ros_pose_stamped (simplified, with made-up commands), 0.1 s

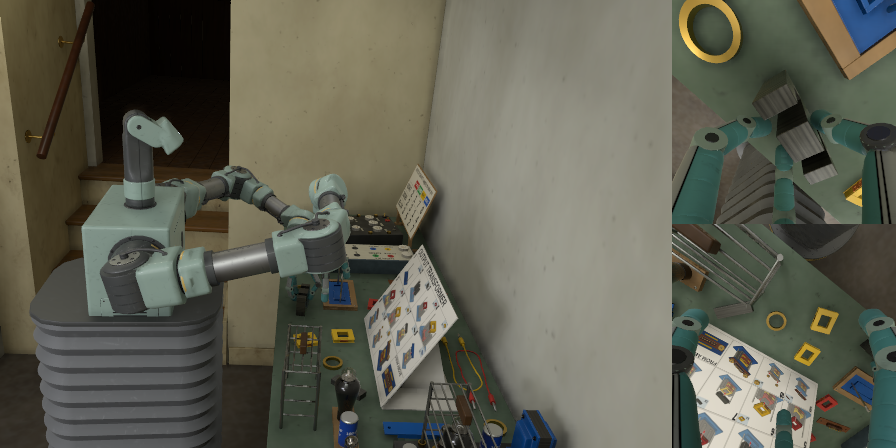R 449 57 1106, 0 0 -100, 0 100 0, 142, tips 0 -82 147, 71 41 147, -71 41 147. L 425 366 899, 1 0 -100, 97 -23 1, 35, tips 0 36 147, 19 -11 147, -16 -9 147. Base. Camera 261 -1249 1779, 15 92 -36, 99 -13 8
right_pose: {position: {x: 0.4490, y: 0.0567, z: 1.1062}, orientation: {x: -0.001, y: -1.000, z: 0.000, w: 0.002}}
right_gripper: {position: 0.1421}
right_thumb: {thumb_x: 0.0000, thumb_y: -0.0818, thumb_z: 0.1467}
right_index: {index_x: 0.0707, index_y: 0.0408, index_z: 0.1467}
right_middle: {middle_x: -0.0707, middle_y: 0.0408, middle_z: 0.1467}
left_pose: {position: {x: 0.4245, y: 0.3663, z: 0.8991}, orientation: {x: 0.784, y: 0.620, z: 0.003, w: 0.002}}
left_gripper: {position: 0.0351}
left_thumb: {thumb_x: 0.0000, thumb_y: 0.0365, thumb_z: 0.1470}
left_index: {index_x: 0.0185, index_y: -0.0111, index_z: 0.1468}
left_middle: {middle_x: -0.0161, middle_y: -0.0092, middle_z: 0.1472}
base: {forward: 0.0000, left: 0.0000, turn_left: 0.000}

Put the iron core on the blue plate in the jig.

right_pose: {position: {x: 0.4490, y: 0.0567, z: 1.1061}, orientation: {x: -0.001, y: -1.000, z: 0.000, w: 0.001}}
left_pose: {position: {x: 0.4243, y: 0.3664, z: 0.8990}, orientation: {x: 0.784, y: 0.620, z: 0.003, w: 0.001}}
left_gripper: {position: 0.0270}
left_thumb: {thumb_x: 0.0000, thumb_y: 0.0356, thumb_z: 0.1469}
left_index: {index_x: 0.0135, index_y: -0.0081, index_z: 0.1468}
left_middle: {middle_x: -0.0101, middle_y: -0.0062, middle_z: 0.1472}
